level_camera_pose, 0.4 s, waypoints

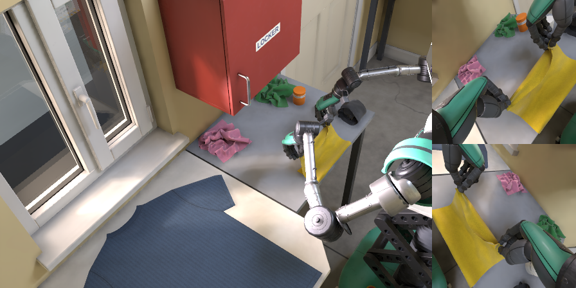R 318 1307 1281, 16 98 -13, -95 19 24, 0, tips 17 44 123, 22 58 126, 2 55 125, -12 49 122, -27 51 109. L 194 1306 1126, 16 98 -13, 48 -20 -85, 0, tips 13 -48 123, 22 -49 125, 3 -52 126, -13 -47 122, -27 -49 110. Base. Camera 2169, -7 73 68, 100 9 0
R579827570516598487405519524000t500500500i500500500m500500500r500500500l500500500 L548827532516598487548480415000t500500500i500500500m500500500r500500500l500500500 B500500500

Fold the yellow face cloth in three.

R576829573516598487405519524000t504536477i497474488m503487493r500501500 L545828534516598487548481415000t508463476i496524486m502515492r500499500l500499500
